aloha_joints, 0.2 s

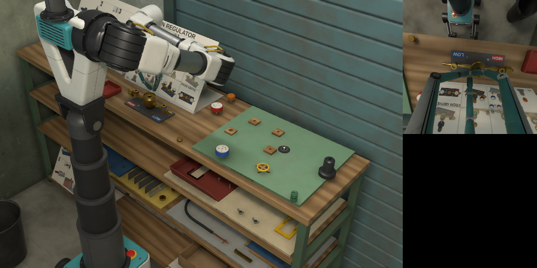R joints 61 11 -83 111 64 -101 32, 425 109 962, 0 0 -100, 46 89 -1, 7, tips 0 -9 199, 9 5 199, -9 5 199. Torso joints 497. Base. Camera -761 -1120 1971, 62 52 -59, 64 -77 1
[1.069, 0.200, -1.448, 1.930, 1.109, -1.756, 0.559, 0.04, 0.000, -0.009, 0.199, 0.009, 0.005, 0.199, -0.009, 0.005, 0.199, 0.497, 0.000, 0.000, 0.000]

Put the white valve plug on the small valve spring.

[1.053, 0.141, -1.486, 1.856, 1.071, -1.714, 0.557, 0.00, 0.000, 0.000, 0.196, -0.004, -0.003, 0.193, 0.005, -0.002, 0.193, 0.497, 0.000, 0.000, 0.000]
